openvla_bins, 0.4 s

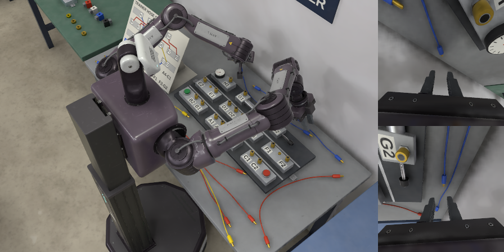R 472 -7 1533, 44 69 58, 60 -70 38, 26. L 237 -310 1767, 14 -8 99, -98 -14 12, 26. Base. Camera 1333, -4 -59 -80

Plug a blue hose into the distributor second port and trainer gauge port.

132 131 148 89 149 112 61 132 137 145 137 127 120 60 128 128 128
